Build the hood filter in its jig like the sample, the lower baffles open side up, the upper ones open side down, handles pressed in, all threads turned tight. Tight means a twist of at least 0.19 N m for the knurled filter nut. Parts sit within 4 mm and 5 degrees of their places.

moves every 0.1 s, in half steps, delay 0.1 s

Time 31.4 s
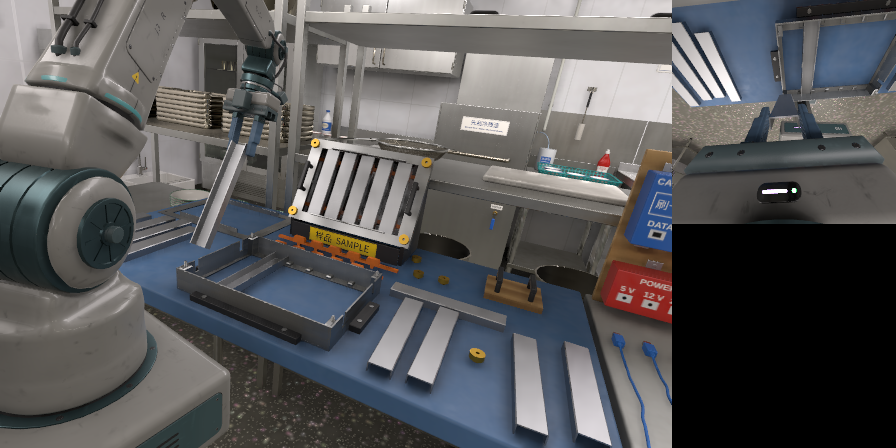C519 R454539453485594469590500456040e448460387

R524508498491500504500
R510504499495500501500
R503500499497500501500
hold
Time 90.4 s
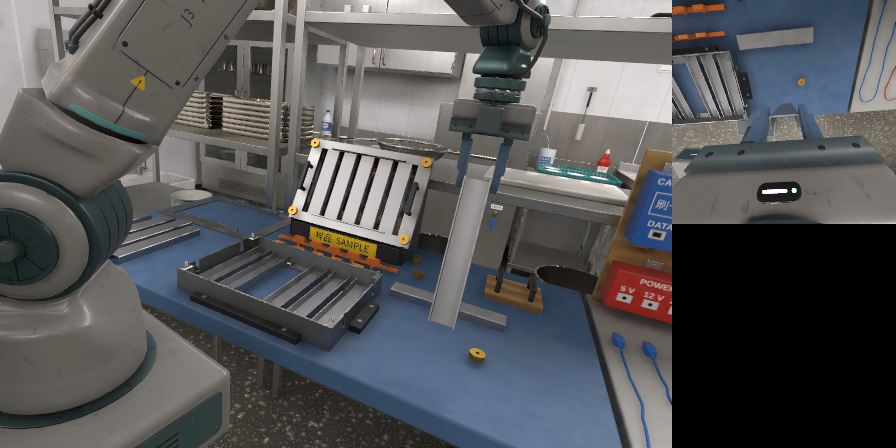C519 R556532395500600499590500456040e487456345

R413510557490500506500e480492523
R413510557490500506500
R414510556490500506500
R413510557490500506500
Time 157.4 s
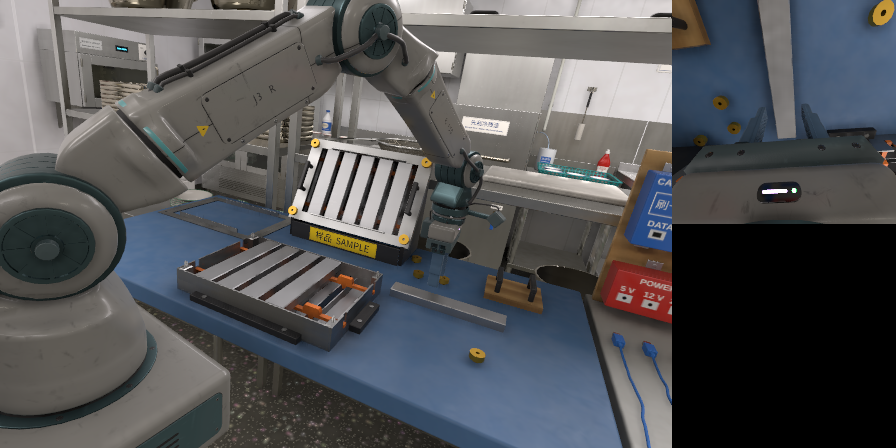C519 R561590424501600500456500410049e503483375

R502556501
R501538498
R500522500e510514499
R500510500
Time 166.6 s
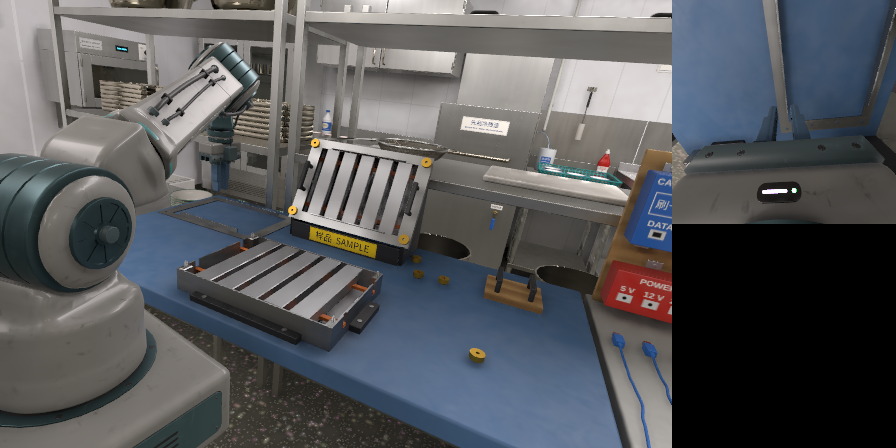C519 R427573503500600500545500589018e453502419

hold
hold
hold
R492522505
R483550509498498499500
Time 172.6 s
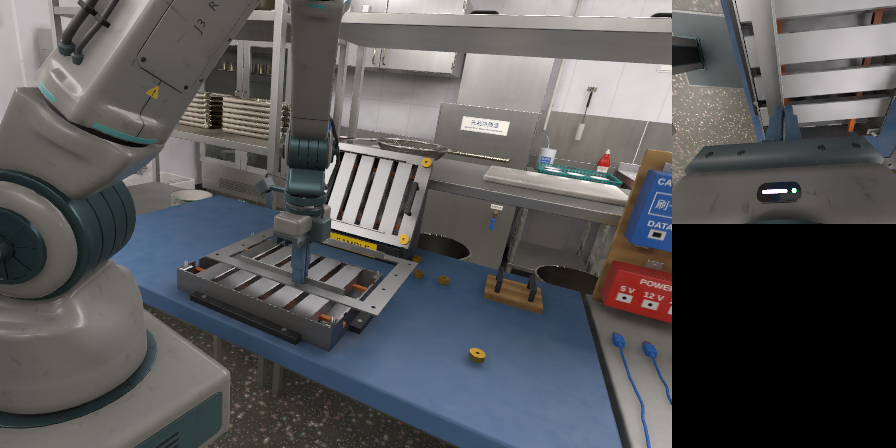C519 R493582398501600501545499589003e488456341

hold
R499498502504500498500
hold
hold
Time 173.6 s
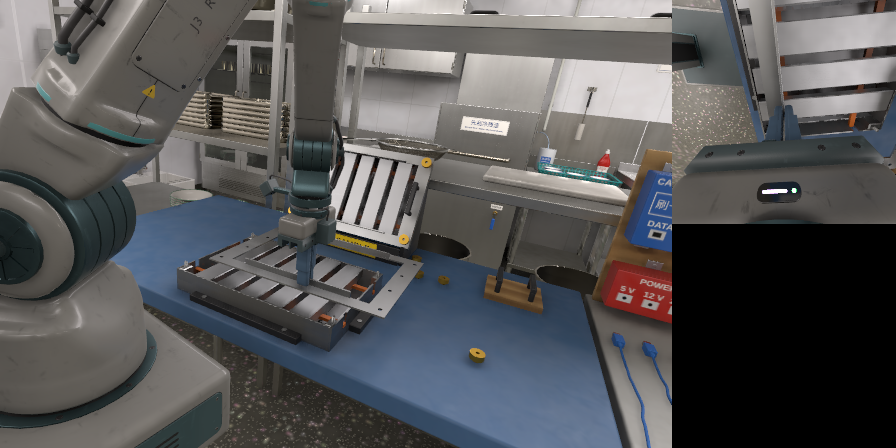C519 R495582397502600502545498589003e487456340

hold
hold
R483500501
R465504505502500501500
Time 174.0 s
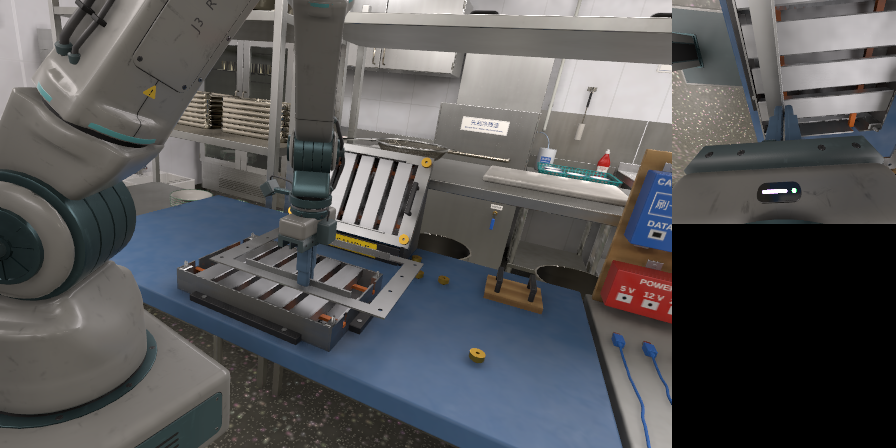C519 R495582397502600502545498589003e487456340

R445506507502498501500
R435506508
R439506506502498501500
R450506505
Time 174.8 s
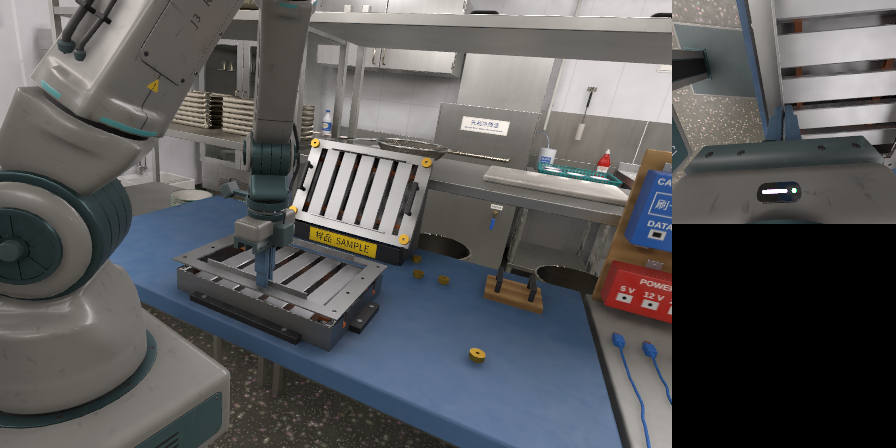C519 R477586399500600502544498590003e482454348

hold
hold
R502500501
R502504501
R501506503
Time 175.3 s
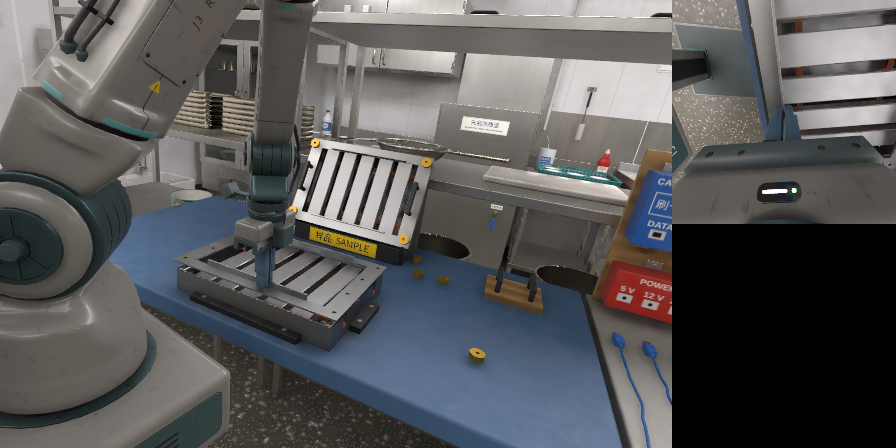C519 R477586399500600502544499590003e482454349

R499506502502500497500
R500506500
R500508500503500499500
R502508501
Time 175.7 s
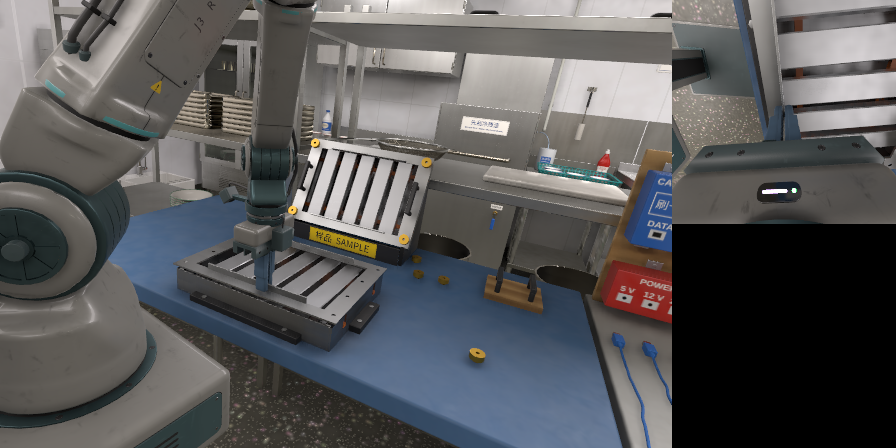C519 R477588399501600502545498589003e482455351

R500508500
R499506502
hold
hold
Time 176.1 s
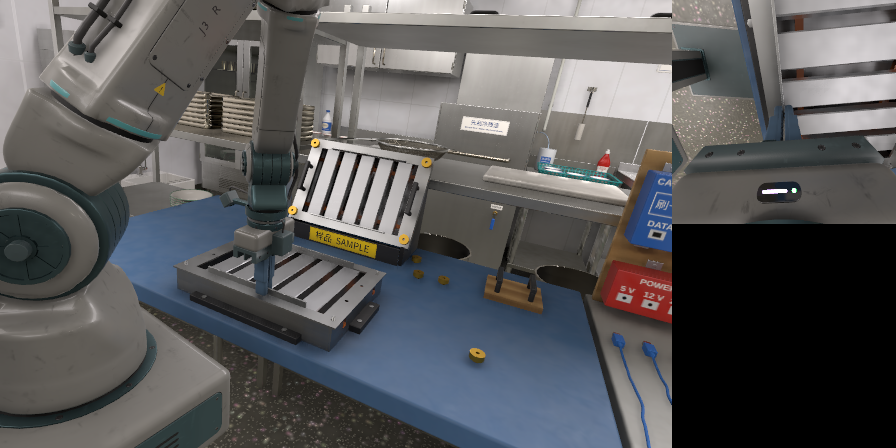C519 R477590399501600502545498589003e483456352

R500500500500500500515
hold
hold
hold
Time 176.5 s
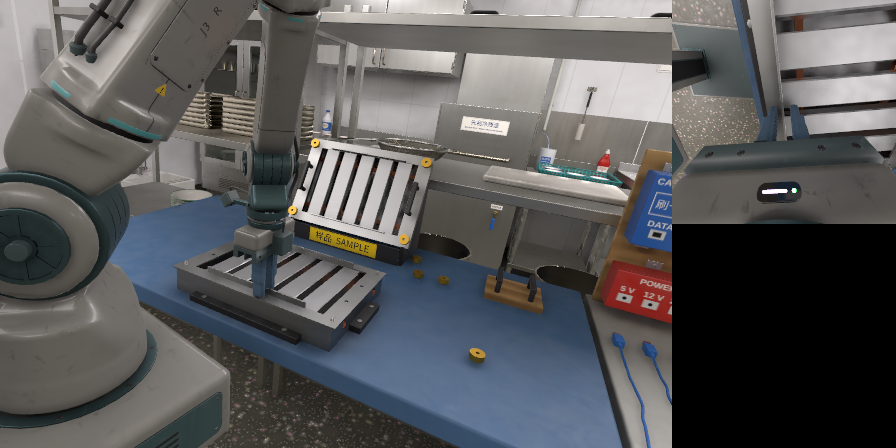C519 R477590399500600502545498589018e484456352

hold
hold
R503478499
R506454501500502500500
R530442508504510500500
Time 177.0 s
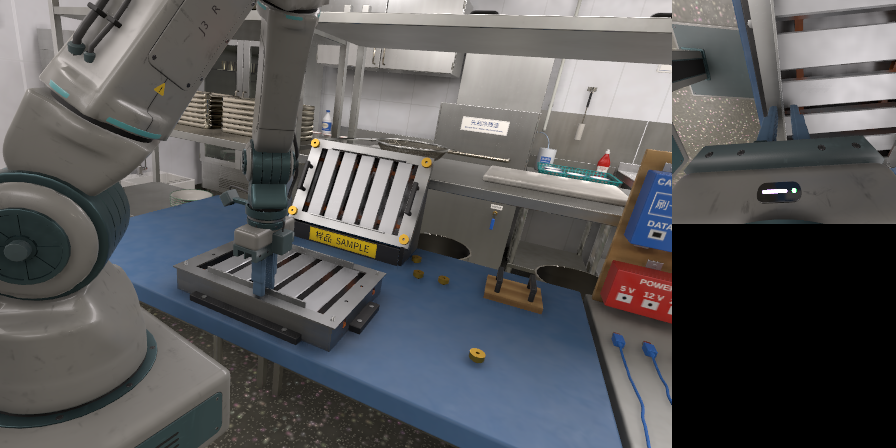C519 R477588399500600502545498590018e483455351

R558446520508520502500
R582466530510526506500e531512460
R596488538512530507510e552528475
R602500540515534506500e556532484
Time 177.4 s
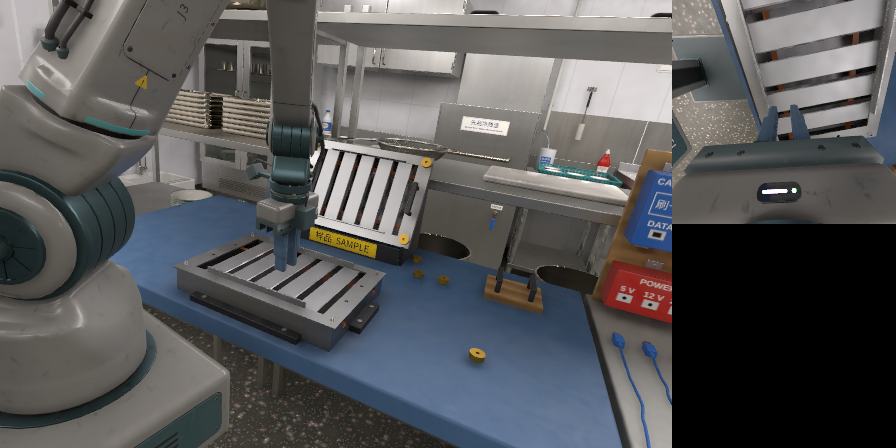C519 R488577403499600507556495583018e483453341

R603500538514534504500e553532489
R603500538514534504500
R603500538514534504500
R603500538514534504500
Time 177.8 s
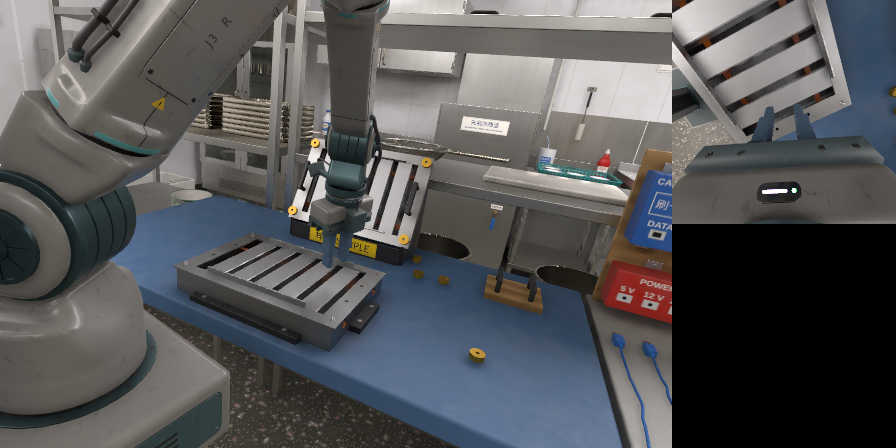C519 R510577412498598517575490565028e495461338

R600498538516532505500
R602500540515532506500
R603500538513534505500
R602498540514534504500
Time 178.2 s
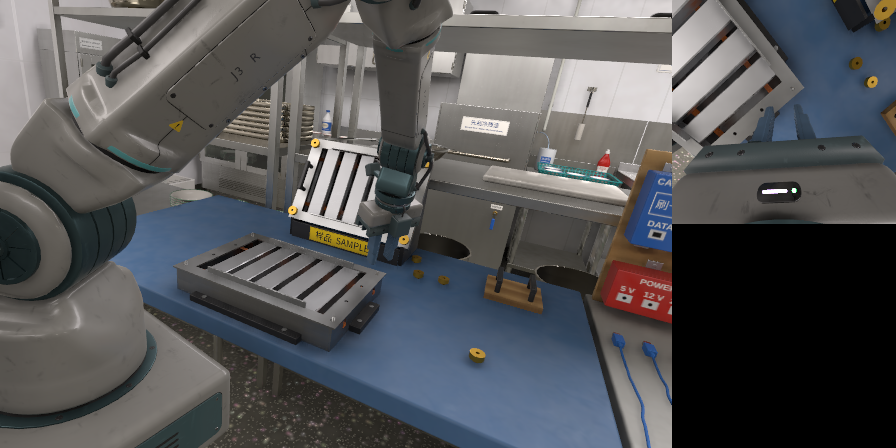C519 R533577420499596528589488543028e505470338

R600498538514534504500
R603498538514534504500
R603500538514532504500
R603498538516532505500
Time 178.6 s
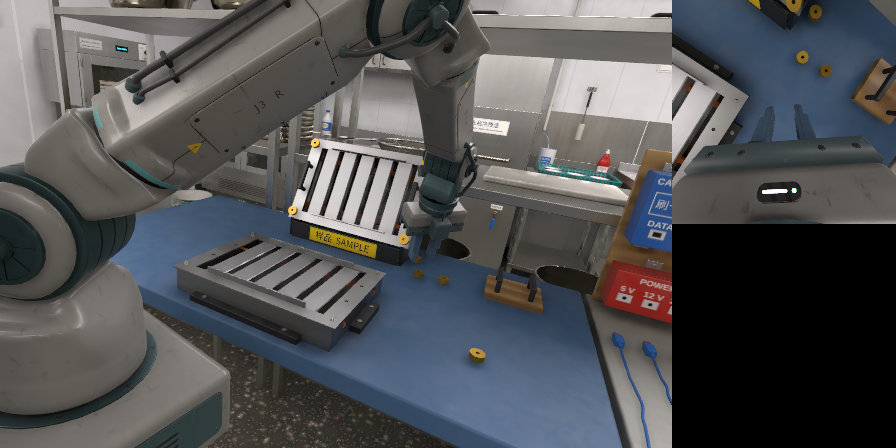C519 R555577429504593537598489518028e513479342

R604498536516534505500
R603498538514534504500
R603498538514534504500
R603498538514534504500
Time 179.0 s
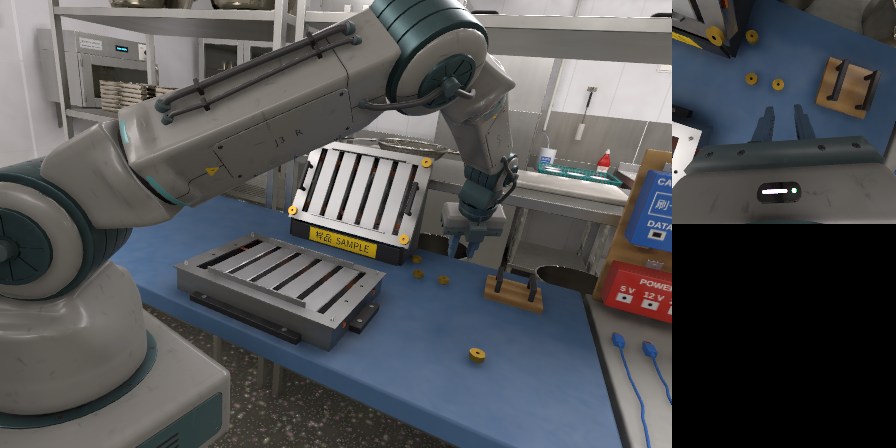C519 R578577437510589545599492492028e520491348

R600498536514532504500
R587498533512528503500
R573498527510524503500
R549498520508516502500
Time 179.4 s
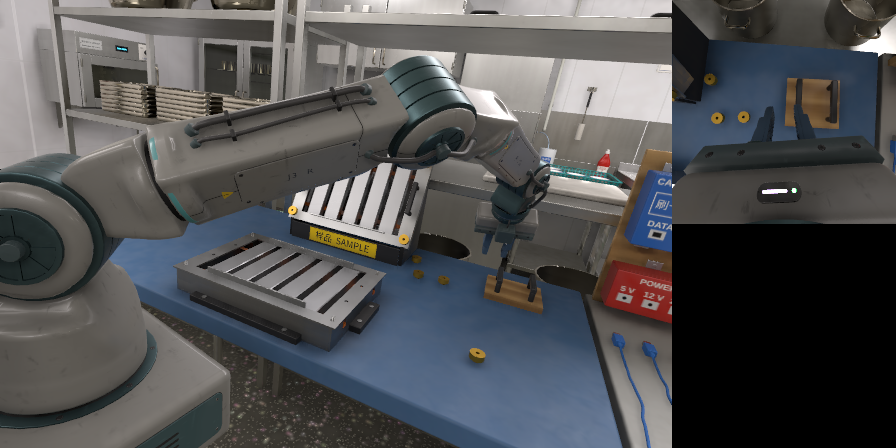C519 R599577444519585550595498469028e524507358

R530500513504510500500
R513498505
R503498502
R500498500501500498500
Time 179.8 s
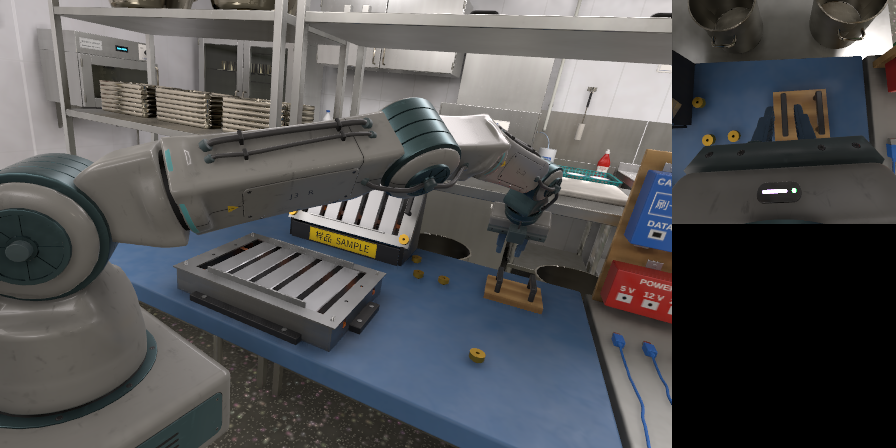C519 R606577448522583551592500460028e524515365

R500500500
hold
hold
R499522502500502500500
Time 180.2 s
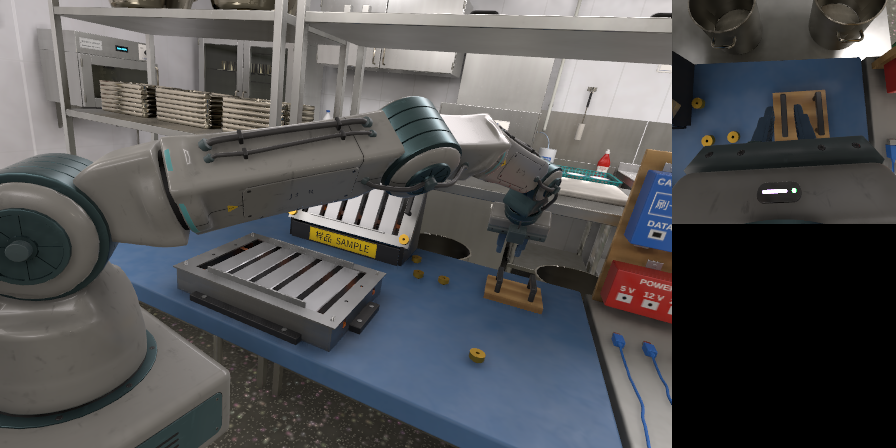C519 R607577448522583551592500460028e525515364

R500546504500504500500
R499564506
R499564502500502500500
R500548500
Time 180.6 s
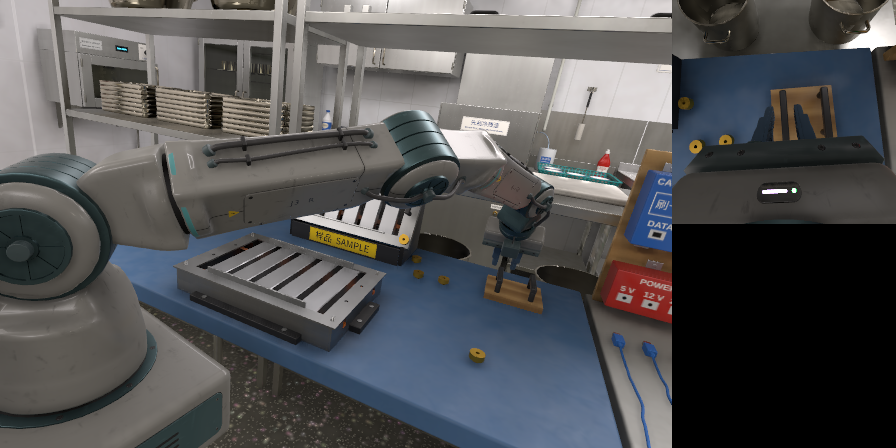C519 R606587448523583551591500459028e525519365

R500530500
R499514502
hold
R500500500
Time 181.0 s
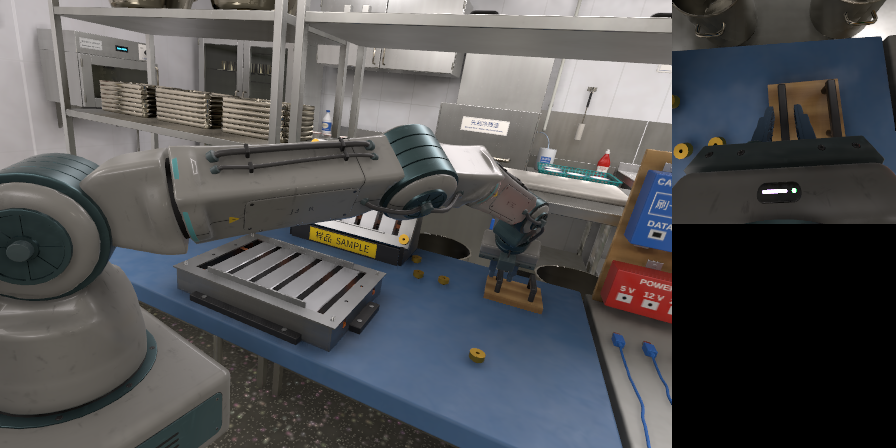C519 R606593448523583551591500458028e526523365

R498500499500500500472
hold
R500498500
hold
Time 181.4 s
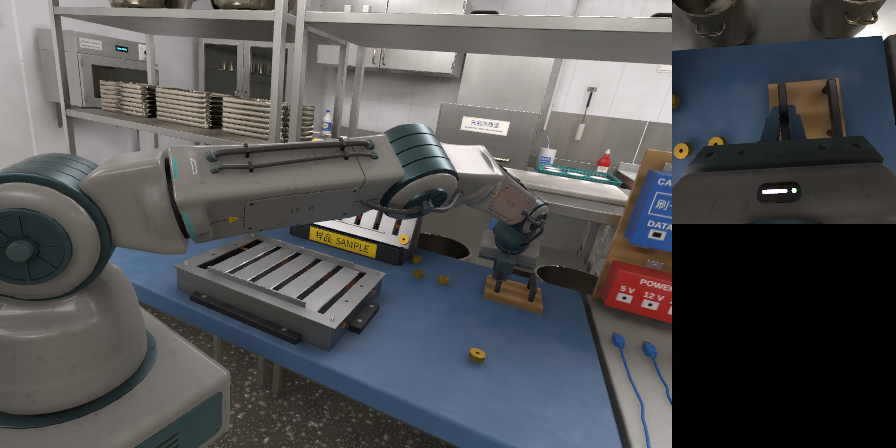C519 R606593448523583551591500458011e526522365

hold
R500500500
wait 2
R500476500
R498448499
R487422499e495448481
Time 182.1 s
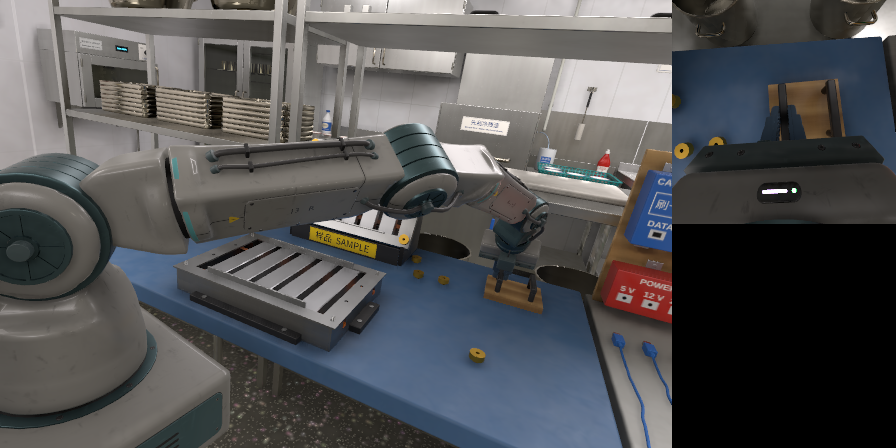C519 R606591448523583551591500458011e526522365

R470414499e491426472
R441438498
R409472497
R391494496
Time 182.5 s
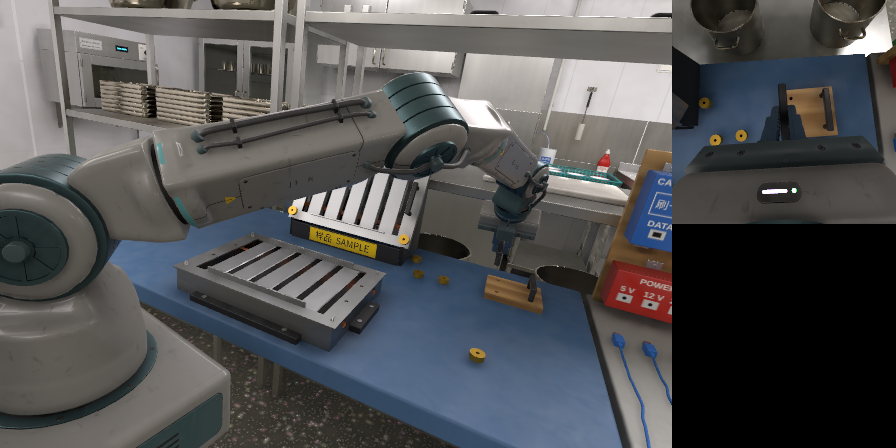C519 R600576448524583551591500458011e523506360

R390500493
R389504495
R389504495
R388502497
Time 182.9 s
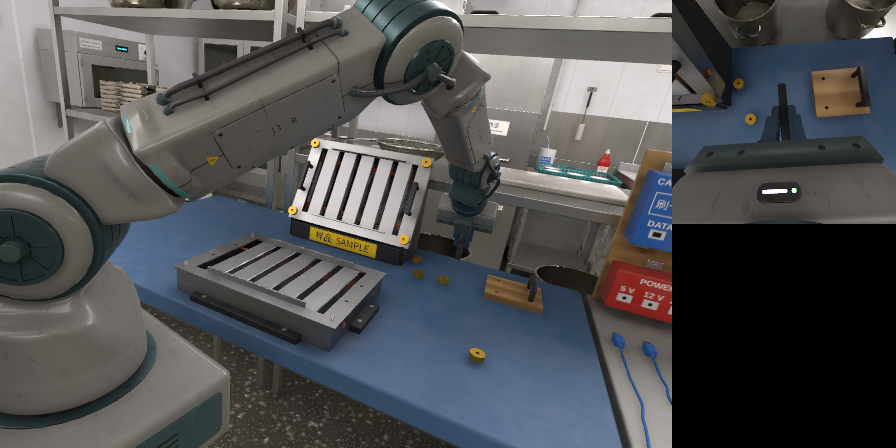C519 R576575447524583551591499458011e515486355

R391502496
R391504496
R391502496499502502500
R391502496
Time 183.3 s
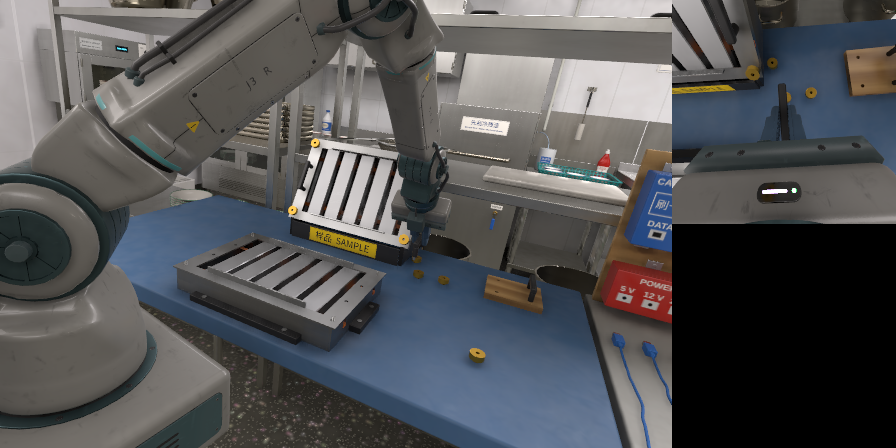C519 R552576446524583551591500458011e502472357

R391502496
R391502496
R391500496
R391502496500500500500
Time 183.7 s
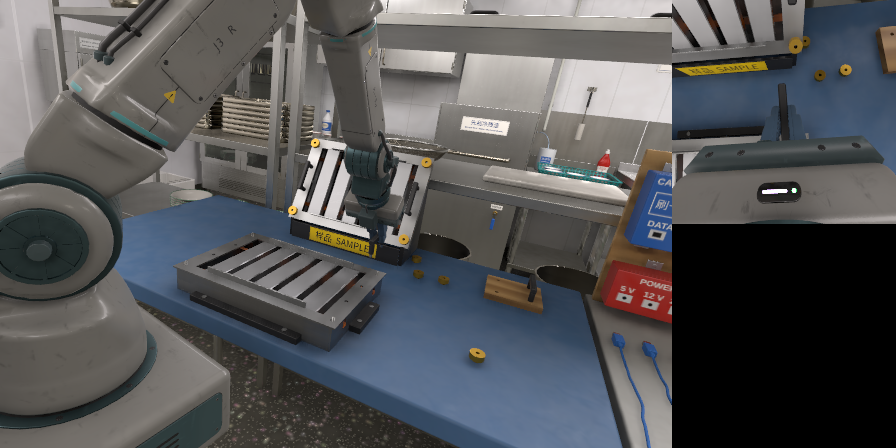C519 R529576444524583550590500457011e486461364

R391502496
R391502496
R391500496
R391502496
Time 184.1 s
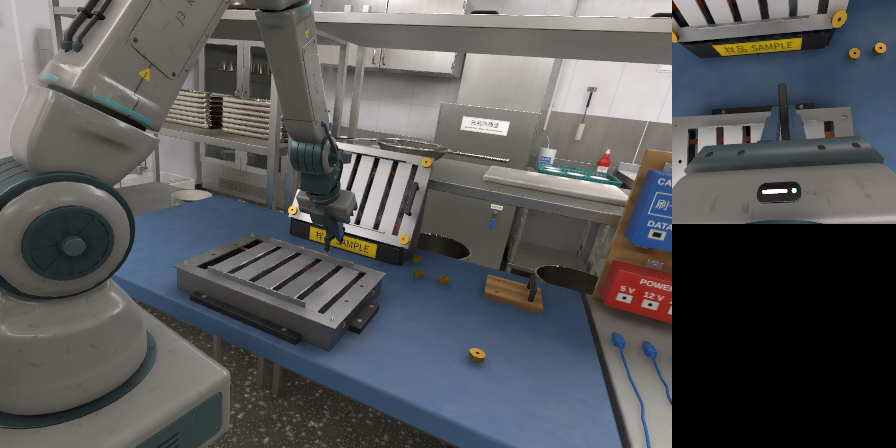C519 R505576443525583550590500457011e467455370

R391502496
R391502496502502501500
R389502495
R389502495
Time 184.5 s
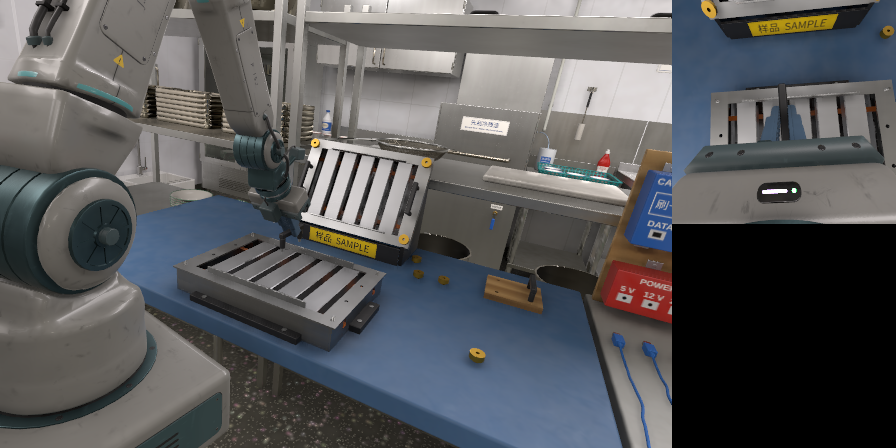C519 R481576442525583550590500456011e448451373

R393502497
R406500498
R423502496
R445502498
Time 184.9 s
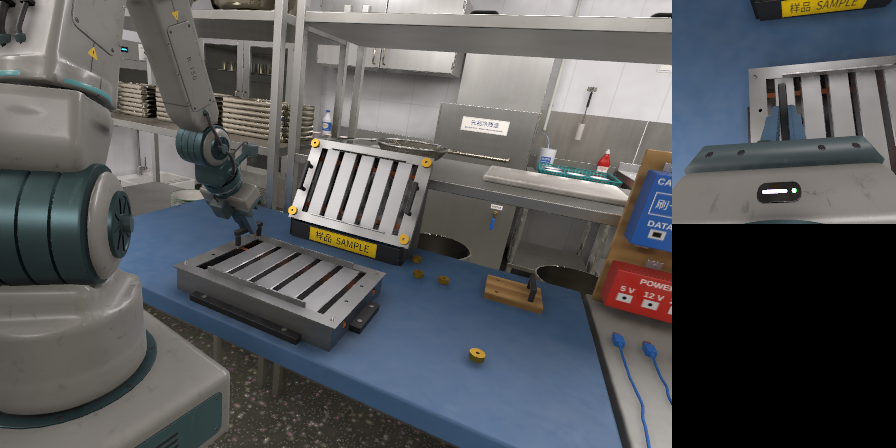C519 R459577441525583550589500455011e430451372

R466500498499500502500
R484500500
hold
hold
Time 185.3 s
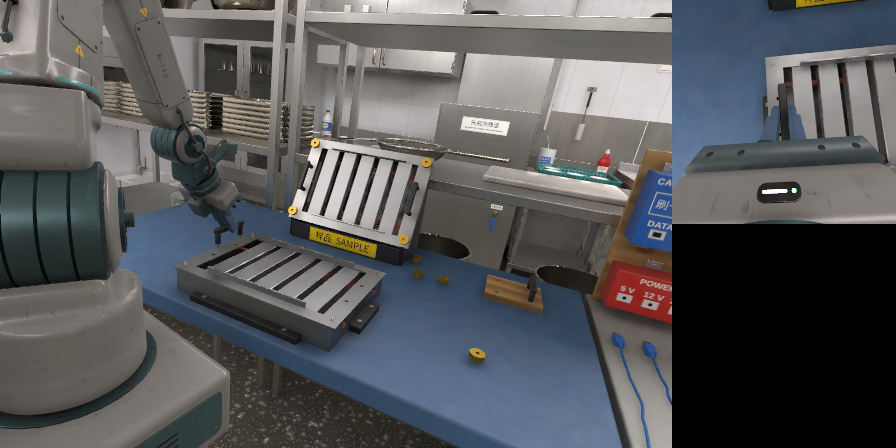C519 R451577440525583550589500455011e423451370

hold
hold
R491512504
R485522510498500499500
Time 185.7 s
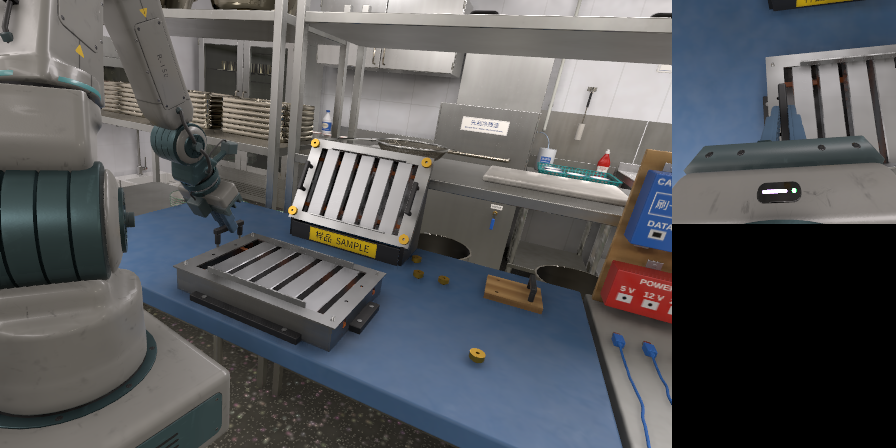C519 R451577440525583550589501455011e423451370

R487524511
R492520505
R498516499
R501512498
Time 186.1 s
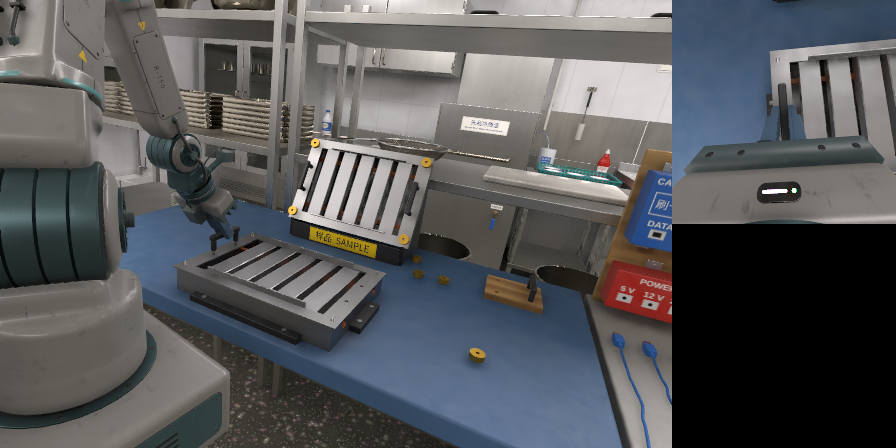C519 R448582442525583550589500455011e421454375

R500506500
hold
hold
R500506500
R500514500
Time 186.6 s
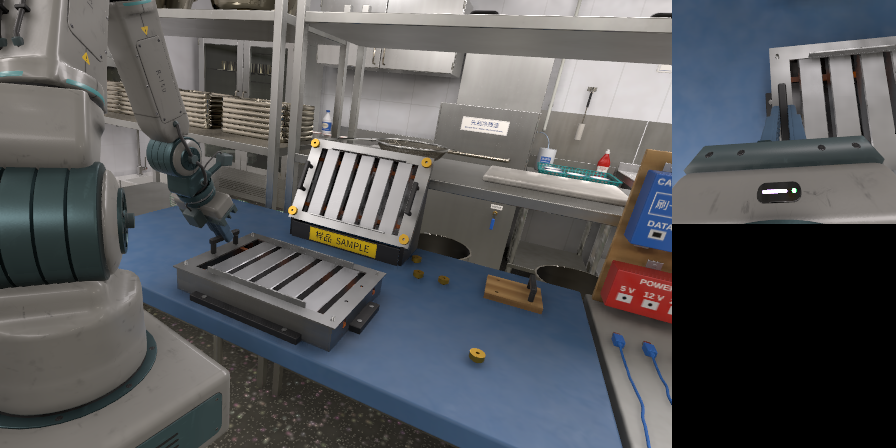C519 R448583442525583550589500455011e421455377

R500514500
R500520500
R500522500
R500524500
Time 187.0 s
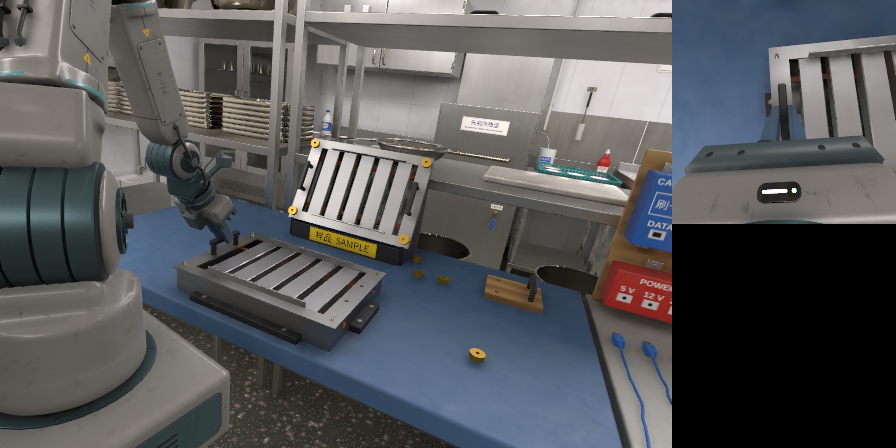C519 R449584442525582551589500455011e422455378

hold
hold
R500522500
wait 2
R500510500
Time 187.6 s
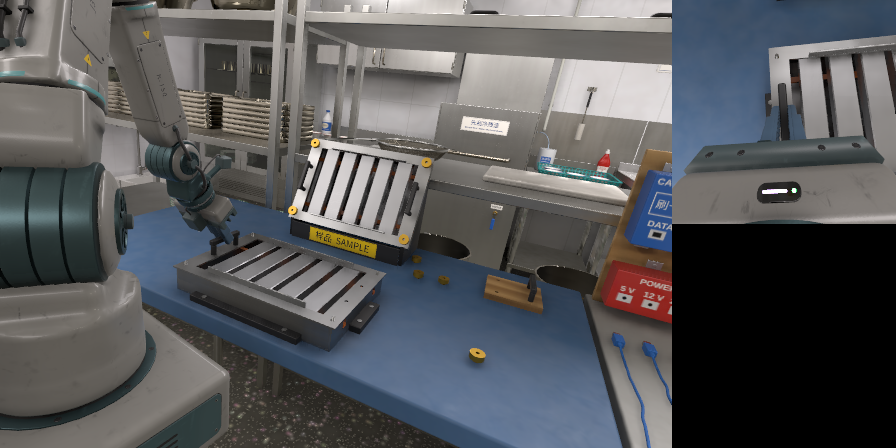C519 R449584442526582551589500455011e422456379

R500500500
R500496500
R500494500
hold
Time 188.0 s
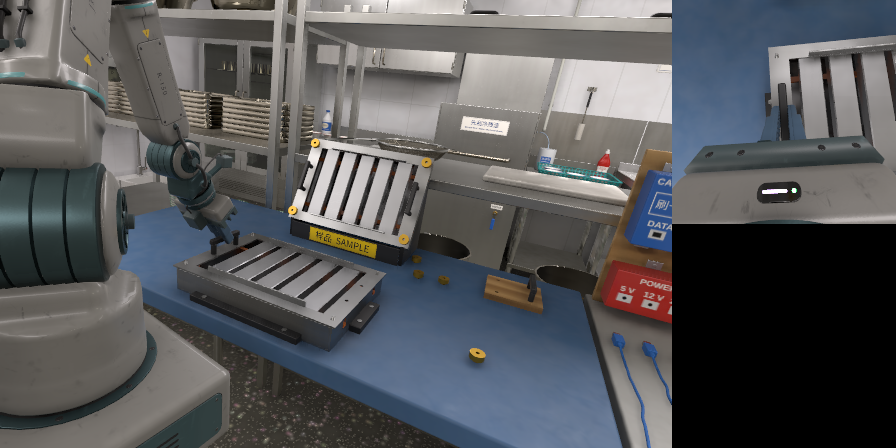C519 R449584442525583550589500455011e422455378

hold
hold
R500502500
R500504500500500500515
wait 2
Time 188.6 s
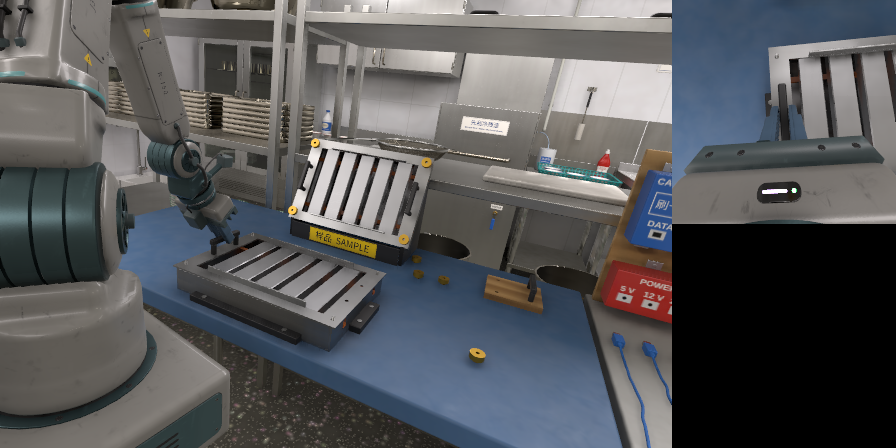C519 R449584442525583550589500455026e422455378

hold
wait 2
R495484488
R490466478
R484454472
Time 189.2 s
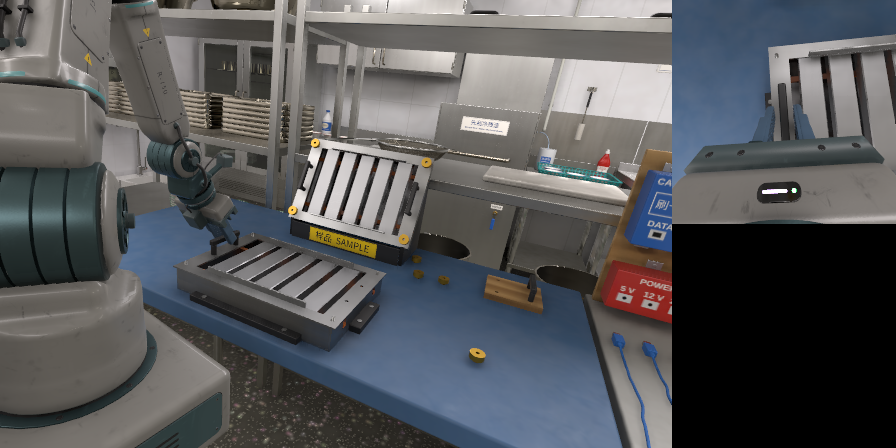C519 R448583441525583550589500455026e421454376

R486454473
R489466479
R494478487
R497490494
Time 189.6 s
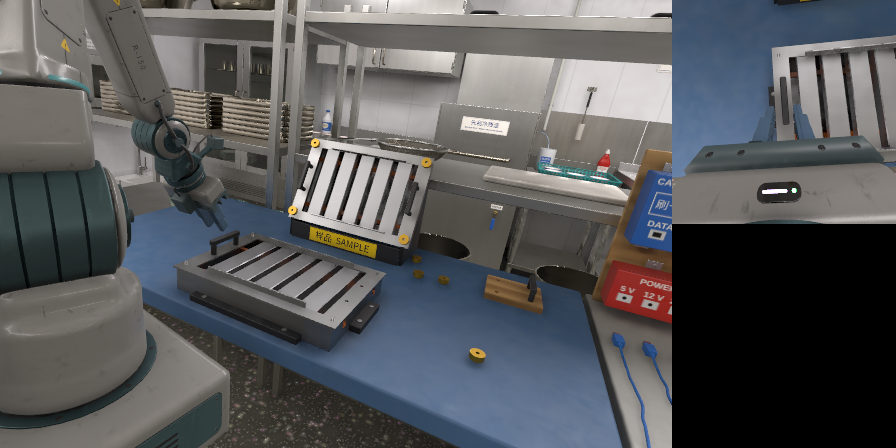C519 R445574436525583550589500455026e418449364

hold
hold
hold
B504500500
